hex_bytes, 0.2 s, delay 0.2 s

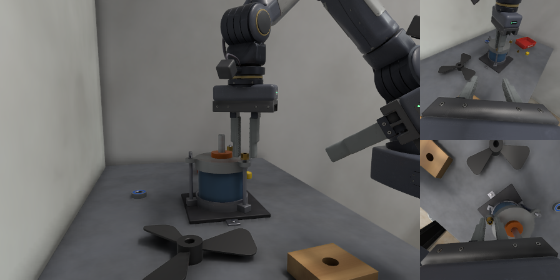R 64 109 565, 0 100 0, -93 0 36, 20. L 187 78 420, -64 53 55, 65 0 76, 56. Base. Camera 235, 0 15 99, 100 1 0

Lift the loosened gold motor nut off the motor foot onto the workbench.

7FF7FE8098057FB391FF08008008008008008007E3800800800
